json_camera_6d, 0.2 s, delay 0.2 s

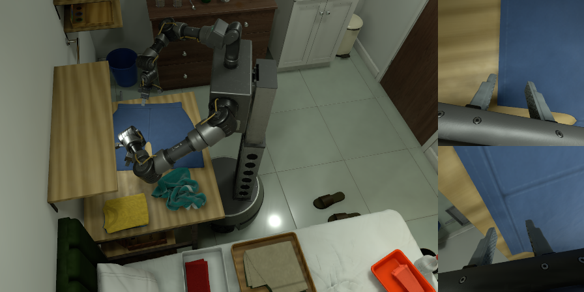R -452 -274 2101, -30 56 77, -1 81 -59, 48. L -486 75 1870, -39 50 77, 10 -81 58, 48. Base. Camera 2429, 5 -56 -82
{"right": {"position": [-0.452, -0.274, 2.101], "rotation": [0.955, 0.181, 0.233, -0.010, 0.809, -0.588], "gripper": 0.048}, "left": {"position": [-0.486, 0.075, 1.870], "rotation": [-0.913, -0.307, -0.268, 0.101, -0.808, 0.581], "gripper": 0.048}, "base": [0.000, 0.000, 0.000]}

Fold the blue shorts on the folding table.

{"right": {"position": [-0.515, -0.263, 2.113], "rotation": [0.942, 0.173, 0.286, 0.027, 0.814, -0.580], "gripper": 0.048}, "left": {"position": [-0.569, 0.083, 1.879], "rotation": [-0.876, -0.297, -0.380, 0.026, -0.816, 0.577], "gripper": 0.048}, "base": [0.000, 0.000, 0.000]}
